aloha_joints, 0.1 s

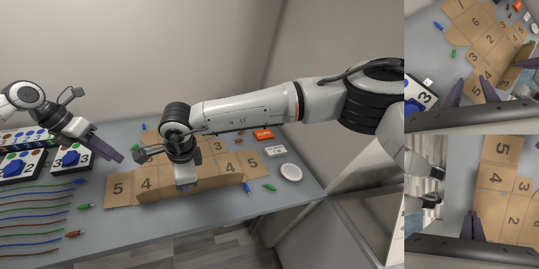R joints 91 4 -107 89 -91 73 -17, 414 43 55, 3 1 -100, 98 21 3, 3. L joints 67 58 -73 86 101 -74 -3, 504 269 82, 3 -43 -90, -42 -82 38, 48. Torso joints 375. Base. Camera 150 -1 545, 70 -1 -72, -2 -100 0
[1.174, 1.018, -1.270, 1.496, 1.771, -1.297, -0.044, 0.37, 1.589, 0.071, -1.863, 1.559, -1.582, 1.269, -0.289, 0.02, 0.375, 0.000, 0.000, 0.000]

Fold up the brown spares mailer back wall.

[1.141, 0.961, -1.225, 1.307, 1.929, -1.317, 0.116, 0.13, 1.588, 0.070, -1.863, 1.557, -1.580, 1.270, -0.291, 0.00, 0.375, 0.000, 0.000, 0.000]
